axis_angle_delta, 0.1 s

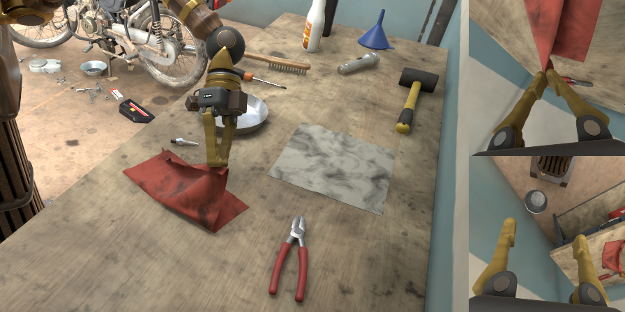R 365 7 249, 0 0 -100, 0 100 0, 100. L 608 536 100, 66 -25 -71, -37 71 -60, 1. Camera 1127 341 543, -72 32 -61, 34 94 8

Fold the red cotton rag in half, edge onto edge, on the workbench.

right position: 0.0 0.0 0.0; rotation: 0.77 -0.63 0.05 0.1
left position: 0.1 0.6 -0.8; rotation: -0.47 0.50 0.73 0.1; gripper: 0.0
